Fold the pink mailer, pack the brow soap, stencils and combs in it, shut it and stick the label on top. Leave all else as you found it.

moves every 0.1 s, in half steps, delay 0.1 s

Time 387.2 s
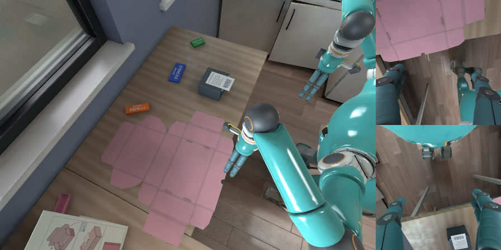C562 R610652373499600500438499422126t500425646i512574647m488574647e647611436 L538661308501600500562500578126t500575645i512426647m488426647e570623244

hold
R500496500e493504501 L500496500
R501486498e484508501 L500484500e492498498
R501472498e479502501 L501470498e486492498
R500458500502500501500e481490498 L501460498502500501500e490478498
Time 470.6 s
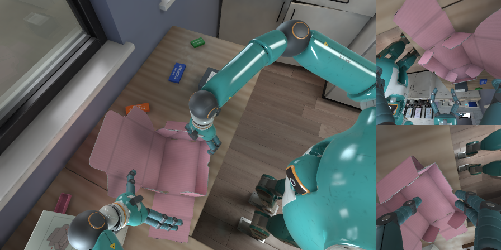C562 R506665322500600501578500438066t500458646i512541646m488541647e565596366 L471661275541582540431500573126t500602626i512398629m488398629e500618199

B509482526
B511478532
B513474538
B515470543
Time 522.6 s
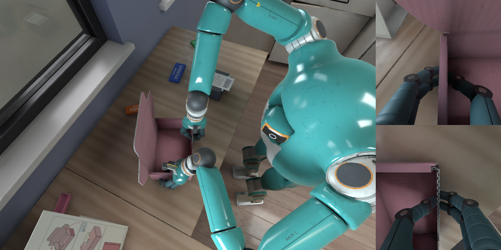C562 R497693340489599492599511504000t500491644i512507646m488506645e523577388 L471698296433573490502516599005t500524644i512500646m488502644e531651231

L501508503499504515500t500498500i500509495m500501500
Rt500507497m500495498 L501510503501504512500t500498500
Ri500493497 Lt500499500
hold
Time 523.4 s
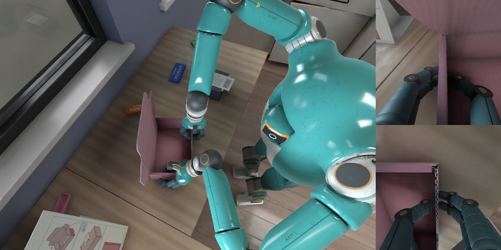C562 R496693340489599492599511504000t500491644i512507646m488505645e523578387 L471698296427568491502516599007t500524644i512500646m488501644e532651230

L503518504498502510500t500503501m500498501e487478505
L503524504498502510500t500501500i500503499e481468509
L503526504497502512500t500501500e478460514
L504530502496500514500i500503499e475462519
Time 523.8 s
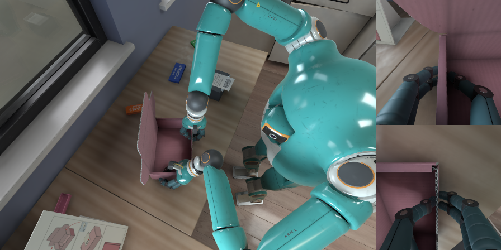C562 R497693340489599492599511504000t500491645i512507646m488506646e523578387 L471698297426566491502516599011t500527645i512499647m488499645e528641231

L504532500t500501500e482476520
L505532498497500512500t500501500i500503498m500499500e490500513
hold
Lt500501500
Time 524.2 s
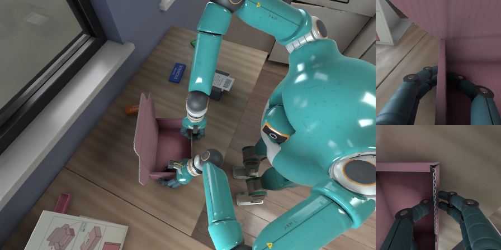C562 R497694340490599492599511504000t500490645i512507645m488506646e523578387 L471698297426566491502516599012t500527645i512498647m488499645e525634233

hold
Lt500499500i500505499m500502500
hold
hold
Li500505498
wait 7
Rt500508496i500495499m500497499
hold
hold
hold
hold
hold
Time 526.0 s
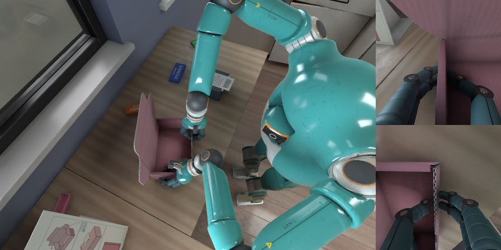C562 R497694340489599492599511504000t500491644i512507646m488506646e523578387 L471698297426566490502517599011t500527645i512498647m488500646e525634233

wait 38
Ri500494497
hold
hold
hold
hold
hold
hold
hold
hold
hold
hold
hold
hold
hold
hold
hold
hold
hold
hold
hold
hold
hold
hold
R498498499501506498500 L499518497516500494500
R500494500500512496500t500515492i500488495m500491496 L496508498533498480500i500499499m500496501
R501492498500510496500t500525485i500480490m500483491 L494498499527498490500i500488500m500486501
R503496499501504498500t500529480i500476487m500478488 L500492504510500498500i500484500m500478501
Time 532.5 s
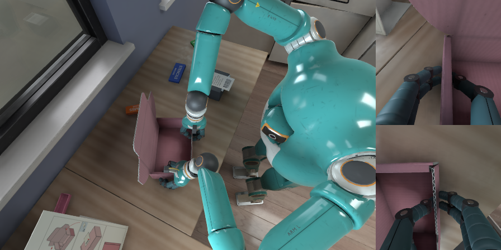C562 R497692340491599493600509498000t500492644i512507646m488506646e523577388 L470699297434575501501500600013t500527645i512497646m488496646e528632228

R507502503i500477487 L519482511502500492500i500478500m500479500
R514504504500498500500 L534466518500500480500t500499501
R525504503500496500500t500528481 L549454514500498471500
R535504505500496500500 L560450508499496464500
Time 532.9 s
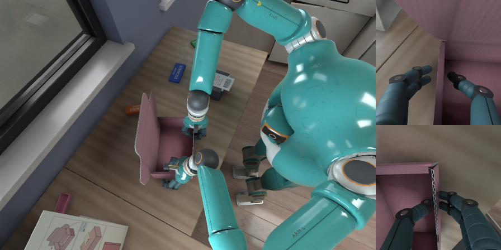C562 R500692341491599493600509499000t500492644i512506645m488506646e525576387 L477692300444583501501500600033t500526646i512477647m488476646e527626229

R540502505500496500500 L568446505500496462500
R537504506500496500500 L569444504502496463500e504448500
R529508505501496498500 L561444502502496468500
R519508502 L547448502500498476500
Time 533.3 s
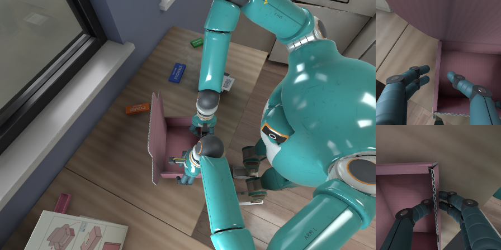C562 R507692342491599493600509502000t500492644i512506645m488506646e528572384 L492679300467594500497500600034t500526646i512475647m488475646e528615228

R511508501 L526470501
L509490500500500496500
R500502500500498500500
R500502500
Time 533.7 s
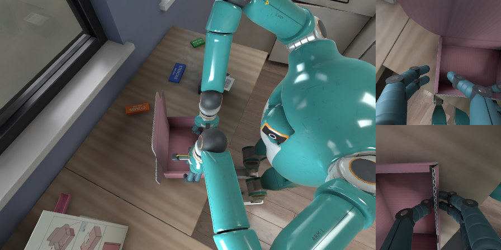C562 R508693342491599493600509503000t500492644i512506645m488506645e528572383 L495675300472596499497500600034t500526646i512475647m488475646e528612228

hold
hold
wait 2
L500504500
hold
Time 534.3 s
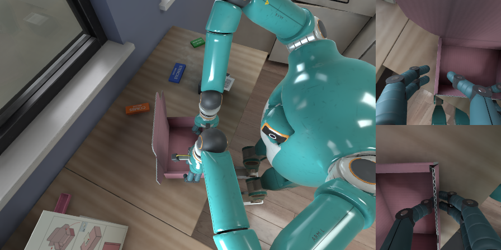C562 R509693342492599493600509503000t500492644i512506645m488506645e528572383 L495675300472596499497500600034t500526646i512475647m488475646e528612228

hold
hold
Rt500515492i500488495m500489495 L514478475t500501500i500499500m500499500
Rt500501500i500499500m500499500 L527454451501500498500
Rt500499500i500501500m500501500 L532444440
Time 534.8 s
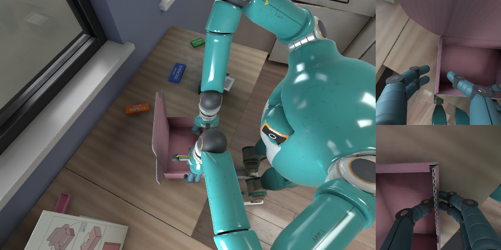C562 R508694342492599493600508503000t500492644i512507646m488506646e528572383 L497672297472596499497500600034t500526646i512475647m488475646e533609223

Rt500498500i500503500m500503500 L533446443499500497500i500499500
Rt500497499i500504499m500504499 L533448445
R499494502500496500500t500492500i500510500m500510500 L529450447499500497500
R500460500501472503500t500482501i500517501m500518501 L518468466
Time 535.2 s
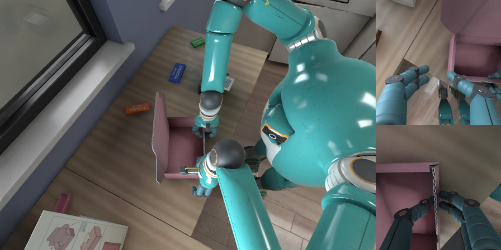C562 R509693342492599493600509503004t500488644i512510646m488509645e528572384 L504660285473596499497500600036t500527646i512474647m488474646e546603213

R500426500503448508500t500494501i500506501m500506501
R494418513504434511500t500490501i500509501m500510501
R491432529505432509500t500487500i500513500m500513500 L499502502
R482460553503432508500t500478500i500522500m500522500
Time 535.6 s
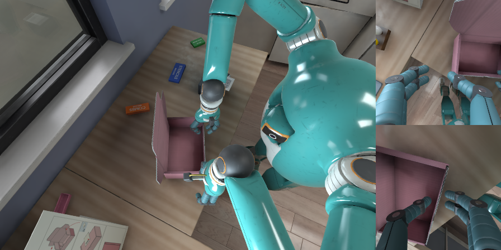C562 R508679344489599492590514541029t500476645i512522647m488522647e531567400 L505657282474596499497500600036t500527646i512474647m488474646e547602212

R475488577503432508500i500519500m500519500
R471502590505434509500m500513500
R470504592504434511500
R470504592504432511500e524544615
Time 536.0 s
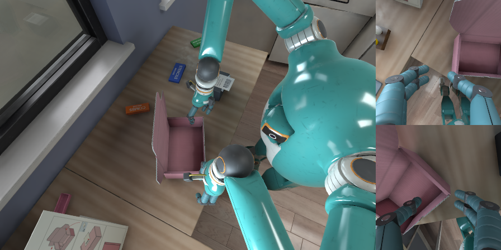C562 R503676360488599489559516579068t500457645i512542647m488542647e534572423 L505658282474597499497500600036t500527646i512474647m488474646e547602212

R468504591504432511500e529548604
R468506593505432509500
R468502593504432511500
R470506592504432511500
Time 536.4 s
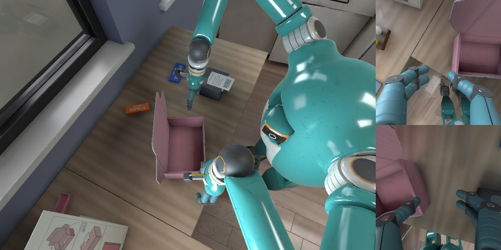C562 R496676380488598485512516598070t500456645i512543647m488543647e542582444 L505657282474596499497500600036t500527646i512474647m488474646e547602212

R468504593506432511500
R468504593507432510500
R468504593505430509500
R468504593504430511500e524524529
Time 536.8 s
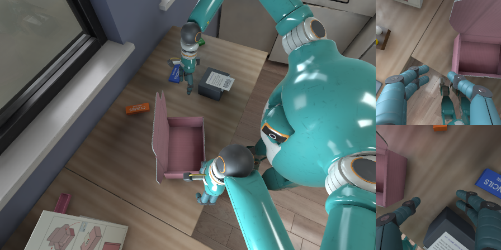C562 R490677401489598483463512592070t500456645i512543647m488543647e550590455 L505658282474597499497500600036t500527646i512474647m488474646e547602212

R468504593504432511500
R468504591506432511500
R468504591506432511500
R468504593504432511500
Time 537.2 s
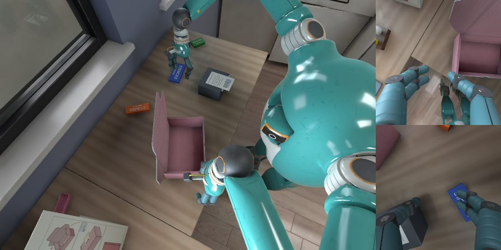C562 R483678421491598480422505562070t500456645i512543647m488543647e553595460 L505657282474596499497500600036t500527646i512474647m488474646e547602212

R468504587505436509500
R482502553504458506500
R494500517
R500500500
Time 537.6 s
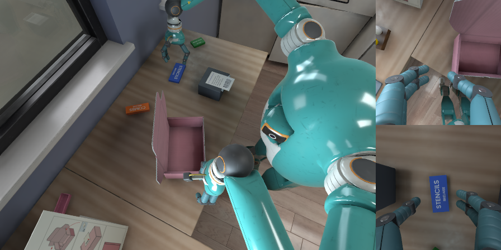C562 R479679436494598480405501530070t500456645i512543647m488543647e552598460 L505658282474597499497500600036t500527646i512474647m488474646e547602212

hold
hold
hold
R498500499
L501498498
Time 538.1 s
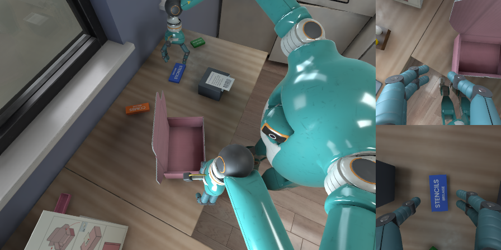C562 R479679435494598480405500530070t500456645i512543647m488543647e552598460 L505658282474597499497500600036t500527646i512474647m488474646e547602212

hold
hold
R500500500
hold
R500516500t500498501i500502500m500501500
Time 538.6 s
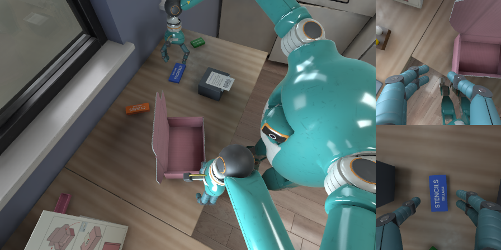C562 R478679435494598480405500530070t500456645i512543647m488543647e552598460 L505657282474597499497500600036t500527646i512474647m488474646e547602212

R499546502e487508494
R501566503t500499500
R501566503m500501500 L497500501
R501564503t500504500i500495500m500495500
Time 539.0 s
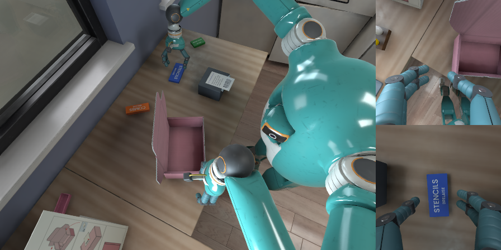C562 R479690436494598480405500530073t500454646i512544647m488544647e549602459 L505657282474597499497500600036t500527646i512474647m488474646e547602212

R499554502t500505500
R500536500t500505500
R500516500t500505500i500495500m500495500
Rt500505500i500495500m500495500
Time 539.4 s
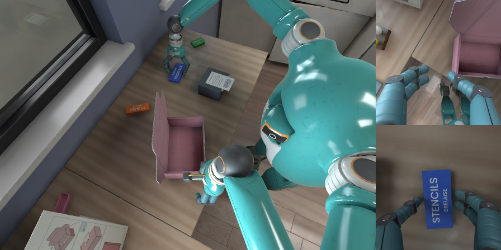C562 R478699436494598480405500530064t500459646i512540647m488540647e547605459 L505657282474597499497500600036t500527646i512474647m488474646e547602212

Rt500505500i500495500m500495500
Rt500505500i500495500m500495500
Rt500505500i500495500m500495500
Rt500502500i500495500m500495500
